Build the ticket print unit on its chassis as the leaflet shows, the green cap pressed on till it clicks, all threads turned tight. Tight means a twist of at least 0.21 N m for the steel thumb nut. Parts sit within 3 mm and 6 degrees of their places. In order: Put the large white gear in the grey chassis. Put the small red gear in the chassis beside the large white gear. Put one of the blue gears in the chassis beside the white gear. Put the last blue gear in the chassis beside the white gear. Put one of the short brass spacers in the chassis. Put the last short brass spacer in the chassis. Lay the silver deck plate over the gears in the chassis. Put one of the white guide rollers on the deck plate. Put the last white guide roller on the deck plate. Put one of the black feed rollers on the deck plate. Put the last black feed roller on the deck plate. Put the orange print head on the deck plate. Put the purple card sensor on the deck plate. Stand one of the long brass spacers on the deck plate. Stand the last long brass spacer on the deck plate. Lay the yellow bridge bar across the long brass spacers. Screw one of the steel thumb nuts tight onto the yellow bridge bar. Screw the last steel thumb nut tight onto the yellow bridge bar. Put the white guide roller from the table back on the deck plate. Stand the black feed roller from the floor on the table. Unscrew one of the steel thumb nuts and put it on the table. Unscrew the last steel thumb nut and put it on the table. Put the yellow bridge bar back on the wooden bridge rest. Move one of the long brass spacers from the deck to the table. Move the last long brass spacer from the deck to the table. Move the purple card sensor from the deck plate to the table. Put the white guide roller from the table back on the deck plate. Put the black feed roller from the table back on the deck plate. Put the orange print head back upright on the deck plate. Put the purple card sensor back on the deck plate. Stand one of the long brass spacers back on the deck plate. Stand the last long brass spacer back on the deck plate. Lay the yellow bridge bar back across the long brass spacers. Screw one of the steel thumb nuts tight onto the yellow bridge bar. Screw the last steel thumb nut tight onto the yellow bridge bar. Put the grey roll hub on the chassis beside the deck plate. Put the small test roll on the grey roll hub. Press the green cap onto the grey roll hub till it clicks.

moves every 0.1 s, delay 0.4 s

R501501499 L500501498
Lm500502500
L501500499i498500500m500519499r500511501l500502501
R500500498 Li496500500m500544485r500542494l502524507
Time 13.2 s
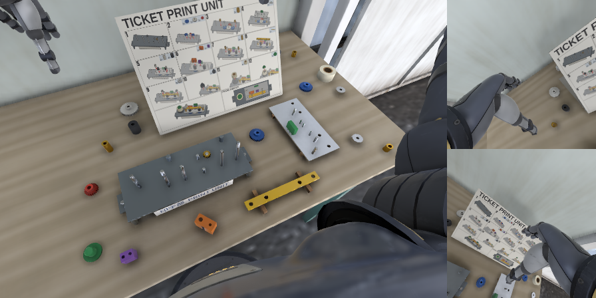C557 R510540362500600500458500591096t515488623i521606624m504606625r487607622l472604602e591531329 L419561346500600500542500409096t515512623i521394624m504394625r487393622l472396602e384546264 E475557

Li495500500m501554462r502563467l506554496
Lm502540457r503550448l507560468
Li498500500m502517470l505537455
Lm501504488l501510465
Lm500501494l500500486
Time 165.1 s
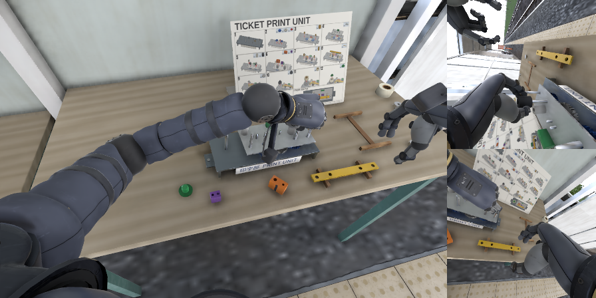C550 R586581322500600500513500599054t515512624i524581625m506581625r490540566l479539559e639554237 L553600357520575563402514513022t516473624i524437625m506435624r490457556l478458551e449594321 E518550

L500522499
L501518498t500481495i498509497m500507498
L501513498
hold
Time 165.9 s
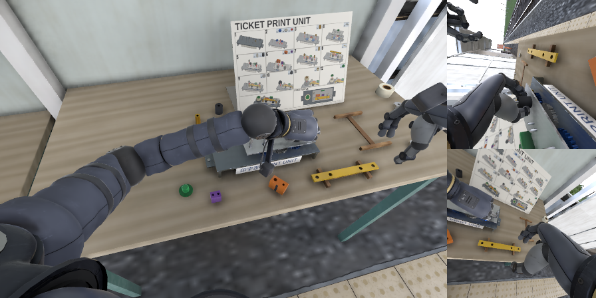C550 R586581322500600500513500599054t515512624i524581625m506581625r490540566l479539559e639554237 L553612357519576563402514513022t515472624i523437625m506435625r490457556l478458551e448599317 E518550

Lt500501500i500499500m500499500
Lt500502500i500498500m500498500
Lt500503500i500497500m500497500
Lt500504500i500496500m500496500
Li500494500r500502504l500501504
Lr500501504l500501503
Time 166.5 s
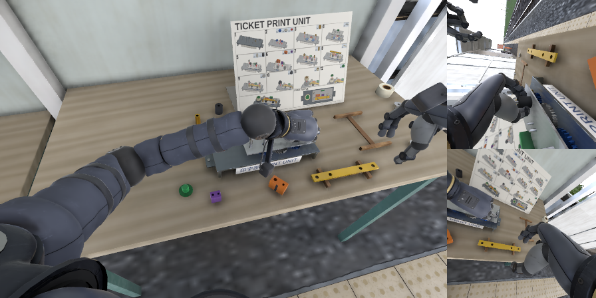C550 R586581322500600500513500599054t515512624i524581625m506581625r490540566l479539559e639554237 L553612357519576563402514513023t515473625i523436625m506434625r490457556l478458551e448599317 E518550

L501498498t500502500i500495500m500497500r500502507l501502506
L501490498t500506500i500493500m500493500r500501504l501501503
L499481499r500500503l500500503
L491471500499497501500r500500502l500500502
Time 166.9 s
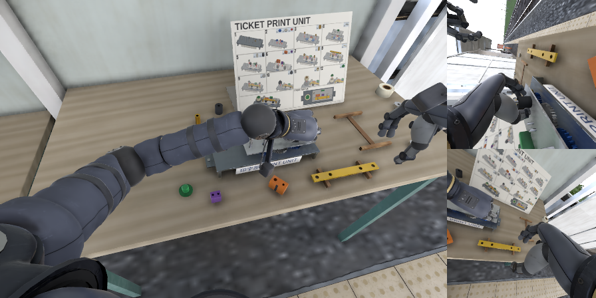C550 R586581322500600500513500599054t515512624i524581625m506581625r490540566l479539559e639554237 L553612357519576563402514513032t515478625i523431625m506430625r490458557l478459552e448599317 E518550

L482466501497493501500r500500502
L475475502495488501500r500500502
L470489504493485502500r500500502l501500501
L471499504492484502500
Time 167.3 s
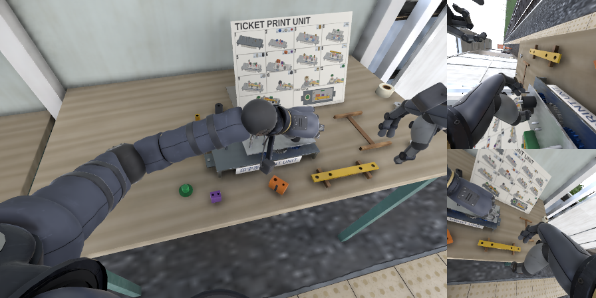C550 R586581322500600500513500599054t515512624i524581625m506581625r490540566l479539559e639554237 L553608357519576563402514513044t514482625i523424625m506424625r490459563l478460557e448597319 E518550

L473502505493484501500r500501501
L475503505493484501500
L475503505492483500500
L475504506492483500500e482499498
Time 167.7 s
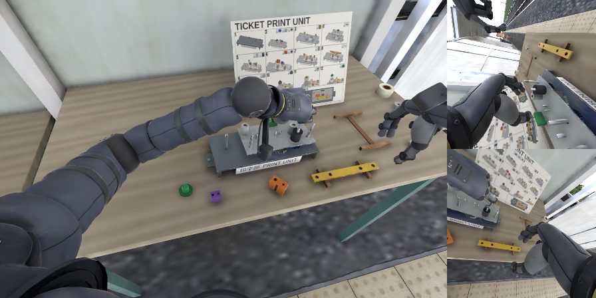C550 R586581322500600500513500599054t515512624i524581625m506581625r490540566l479539559e639554237 L542598359508580559401513496047t514484625i523423625m506422625r490459565l478461559e445593321 E518550

L476504507493484499500
L476503508493484499500
L476504509493484498500
L476503510493484498500
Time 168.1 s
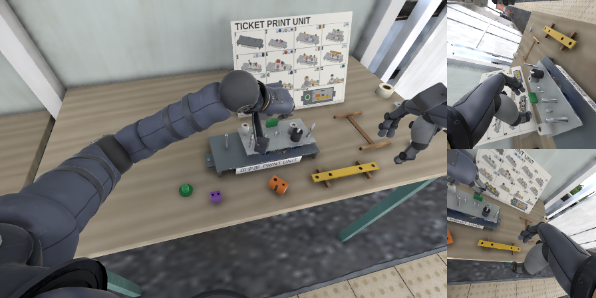C550 R586581322500600500513500599054t515512624i524581625m506581625r490540566l479539559e639554237 L530599361495586550405511471047t514484625i523423625m506422625r490460566l479461559e441594320 E518550

L477503511493483498500
L477503513493483497500
L478504515494484496500
L479504516494484496500
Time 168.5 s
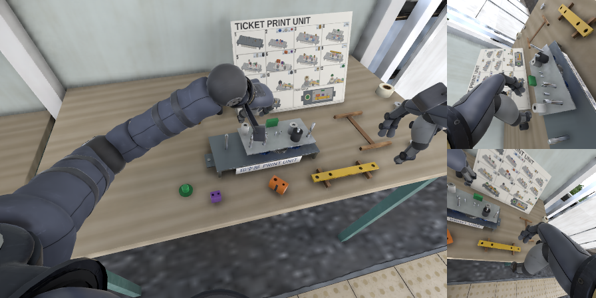C550 R586581322500600500513500599054t515512624i524581625m506581625r490540566l479539559e639554237 L519600364487592538415509448047t514484625i523423625m506422625r490460566l479461559e437594320 E518550

L480504517494484496500
L481503520495484495500
L483504521495484495500
L486503523495483495500
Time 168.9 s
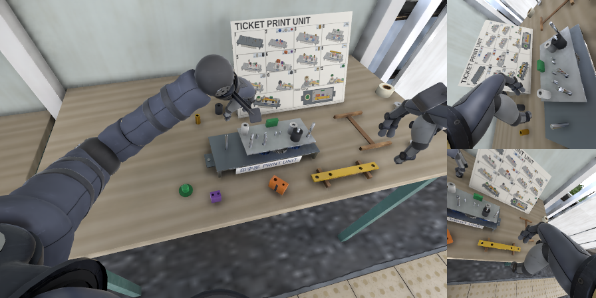C550 R586581322500600500513500599054t515512624i524581625m506581625r490540566l479539559e639554237 L509601369484595526428507430047t514484625i523423625m506422625r490460566l479461559e434594319 E518550

L489503524496483495500
L492503526497484494500
L495503528497484494500
L497506532497484494500
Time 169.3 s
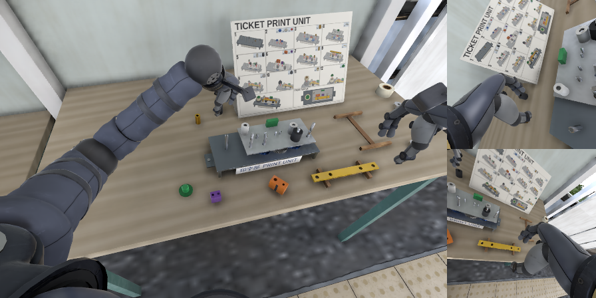C550 R586581322500600500513500599054t515512624i524581625m506581625r490540566l479539559e639554237 L500603378487598512450504413047t514484625i523423625m506422625r490460566l479461559e433594318 E518550

L500511534498486494500
L501522528499490495500
L501530517500494498500
L501529507
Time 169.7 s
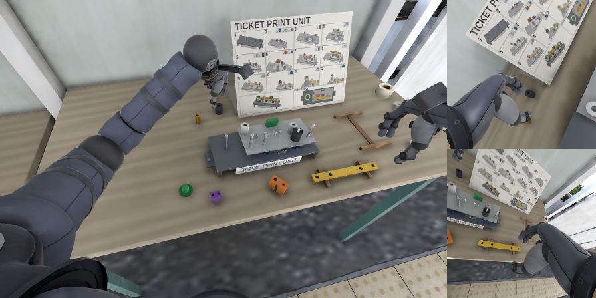C550 R586581322500600500513500599054t515512624i524581625m506581625r490540566l479539559e639554237 L496604388493600504470502405047t514484625i523423625m506422625r490460566l479461559e437593320 E518550

L501522500501500500500
L501512498
hold
hold
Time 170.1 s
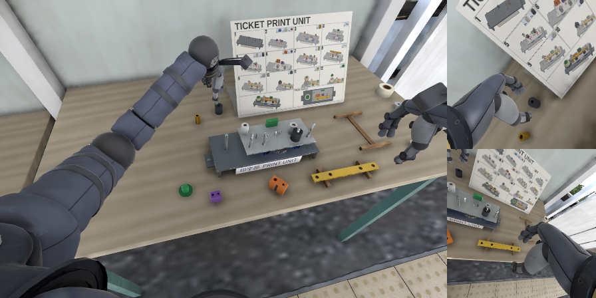C550 R586581322500600500513500599054t515512624i524581625m506581625r490540566l479539559e639554236 L495613402500600500489500401047t514484625i523423625m506422625r490460566l479461559e442593321 E518550

hold
L502505497t501494500i500505500m500504500
L504509497
L504511498i500505500m500504500
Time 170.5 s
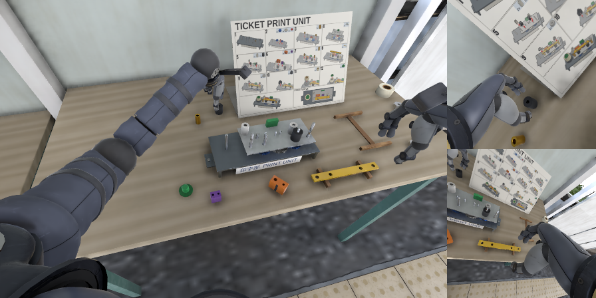C550 R586581322500600500513500599054t515512624i524581625m506581625r490540566l479539559e639554237 L496619403500600500489500401047t514484625i523423625m506422625r490460566l479461559e443595320 E518550

L502509499t500495500i500505500m500504500
L501506498t500496500m500504500
Lt500495500i500505500m500504500
Lt500495500i501505500m500504500
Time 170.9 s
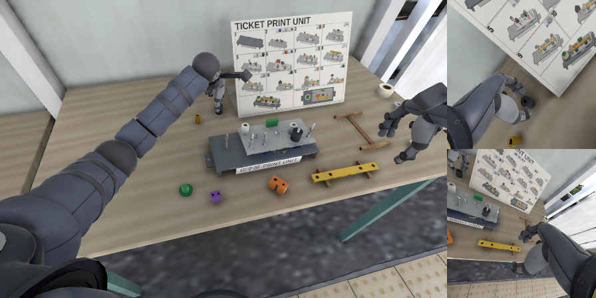C550 R586581322500600500513500599054t515512624i524581625m506581625r490540566l479539559e639554237 L497621402500600500489500401038t515479625i523427625m506426625r490460566l479461559e443596319 E518550

Lt500495500i500505500m500504500
Lt500495500i500505500m500504500
Lt500500499i499500500m500504501
Lt500497499i500501500m500499500
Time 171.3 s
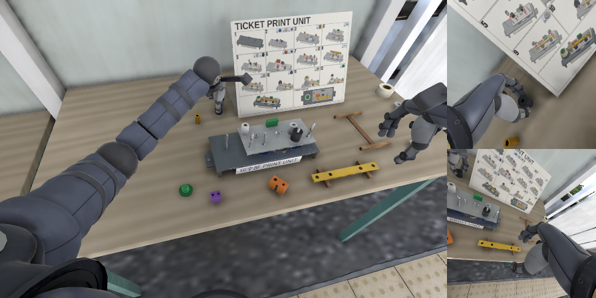C550 R586581322500600500513500599054t515512624i524581625m506581625r490540566l479539559e639554237 L497624402500600500489500401028t515474625i523433625m506431625r490460566l479461559e443597318 E518550

Lt500490498i500504499m500502499r500500499
Lt501484496i499508498m500505497r500500497l500500497
Lt501487497
L501499498m500506498r500500497l501500497e497495503
